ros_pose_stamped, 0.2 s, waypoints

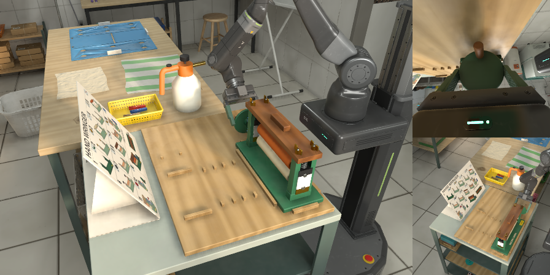R 428 -62 80, -2 77 -64, -100 -3 0, 97. Base. Camera 873 911 741, -24 -79 -57, -95 30 -2
pose: {position: {x: 0.4282, y: -0.0625, z: 0.0796}, orientation: {x: -0.650, y: 0.632, z: 0.303, w: 0.295}}
gripper: {position: 0.0969}
base: {forward: 0.0000, left: 0.0000, turn_left: 0.000}

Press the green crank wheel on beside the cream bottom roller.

pose: {position: {x: 0.4281, y: -0.0563, z: 0.0799}, orientation: {x: -0.652, y: 0.630, z: 0.303, w: 0.294}}
gripper: {position: 0.0869}
base: {forward: 0.0000, left: -0.0001, turn_left: 0.000}
